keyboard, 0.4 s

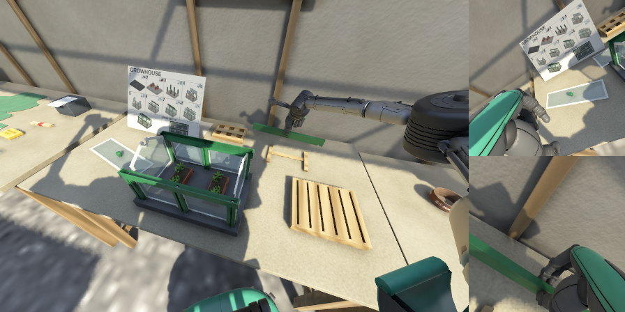R 264 423 613, 1 100 1, 39 -1 92, 8, tips 15 34 124, 24 56 126, 7 57 125, -10 41 57, -21 41 52. L -541 177 254, 0 100 0, -10 0 -99, 19, tips 15 -23 124, 15 -70 125, 7 -44 74, -10 -40 66, -21 -39 59. Base. Head -14 37. Camera 495, 2 69 72, 100 -3 0

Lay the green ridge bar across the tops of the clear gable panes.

R> a64 r49 s47 k2 q1 j1 x8 ring -1 1 -1 little -1 1 -1 L> x1
